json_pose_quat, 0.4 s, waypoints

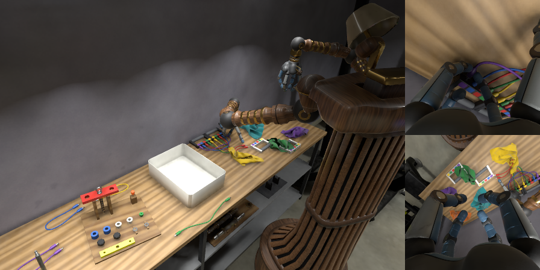R 547 47 486, 0 0 -100, 81 58 0, 44, tips 0 -32 178, 31 0 179, 0 31 178, -32 0 179. L 759 339 19, 3 7 -100, -87 -48 -6, 163, tips 0 148 155, 14 2 179, 0 -34 132, -16 -1 178. Base. Camera -899 1093 1170, 80 -26 -54, -28 -96 5
{"right": {"position": [0.547, 0.047, 0.486], "rotation": [0.000, 0.458, 0.889, 0.002], "gripper": 0.044, "thumb": [0.000, -0.032, 0.178], "index": [0.031, 0.000, 0.179], "middle": [0.000, 0.031, 0.178], "ring": [-0.032, 0.000, 0.179]}, "left": {"position": [0.759, 0.339, 0.019], "rotation": [0.036, -0.861, 0.507, 0.004], "gripper": 0.163, "thumb": [0.000, 0.148, 0.155], "index": [0.014, 0.002, 0.179], "middle": [0.000, -0.034, 0.132], "ring": [-0.016, -0.001, 0.178]}, "base": [0.000, 0.000, 0.000]}

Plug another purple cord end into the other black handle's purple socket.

{"right": {"position": [0.546, 0.047, 0.486]}, "left": {"position": [0.757, 0.342, 0.017], "rotation": [0.035, -0.861, 0.508, 0.004], "index": [0.010, -0.003, 0.178], "ring": [-0.008, 0.000, 0.178]}}
